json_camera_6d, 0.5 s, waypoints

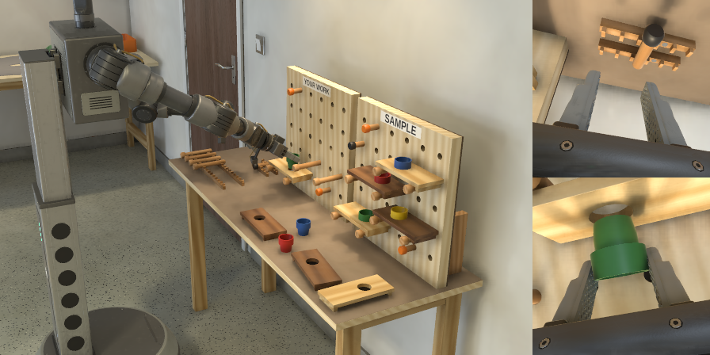R 101 -79 2627, 75 38 55, -44 -34 83, 47. L -56 -123 2816, 54 65 54, -44 -34 84, 41. Base. Camera 1076, -1 -93 -38
{"right": {"position": [0.101, -0.079, 2.627], "rotation": [-0.499, 0.862, 0.087, -0.439, -0.339, 0.832], "gripper": 0.047}, "left": {"position": [-0.056, -0.123, 2.816], "rotation": [-0.720, 0.686, -0.101, -0.436, -0.335, 0.835], "gripper": 0.041}, "base": [0.000, 0.000, 0.000]}

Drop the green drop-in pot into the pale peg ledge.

{"right": {"position": [0.102, -0.079, 2.627], "rotation": [-0.499, 0.862, 0.087, -0.439, -0.338, 0.833], "gripper": 0.041}, "left": {"position": [-0.074, -0.090, 2.861], "rotation": [-0.751, 0.646, -0.134, -0.442, -0.341, 0.830], "gripper": 0.042}, "base": [0.000, 0.000, 0.000]}
